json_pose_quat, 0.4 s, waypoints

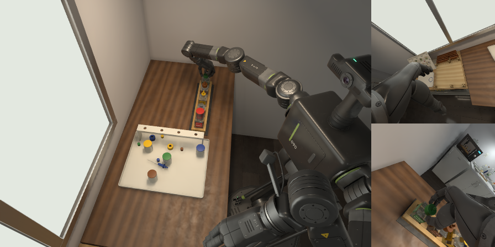R 163 -762 125, -1 3 -100, -96 28 1, 31, tips 14 22 125, 25 68 126, 6 68 126, -10 41 56, -22 41 51. L 480 234 560, 0 0 -100, -100 0 0, 96, tips 15 12 123, 21 -106 124, 4 -106 125, -13 -107 122, -28 -104 102. Base. Camera 618 339 1154, -17 -59 -79, -96 28 0
{"right": {"position": [0.163, -0.762, 0.125], "rotation": [0.006, -0.600, 0.800, 0.014], "gripper": 0.031, "thumb": [0.014, 0.022, 0.125], "index": [0.025, 0.068, 0.126], "middle": [0.006, 0.068, 0.126], "ring": [-0.010, 0.041, 0.056], "little": [-0.022, 0.041, 0.051]}, "left": {"position": [0.480, 0.234, 0.560], "rotation": [0.000, -0.707, 0.707, 0.003], "gripper": 0.096, "thumb": [0.015, 0.012, 0.123], "index": [0.021, -0.106, 0.124], "middle": [0.004, -0.106, 0.125], "ring": [-0.013, -0.107, 0.122], "little": [-0.028, -0.104, 0.102]}, "base": [0.000, 0.000, 0.000]}

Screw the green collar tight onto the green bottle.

{"right": {"position": [0.162, -0.762, 0.125], "rotation": [0.007, -0.762, 0.647, 0.013], "gripper": 0.045, "thumb": [0.015, 0.016, 0.125], "index": [0.024, 0.075, 0.126], "middle": [0.006, 0.076, 0.125], "ring": [-0.010, 0.040, 0.063], "little": [-0.021, 0.039, 0.056]}, "left": {"position": [0.478, 0.234, 0.560]}}
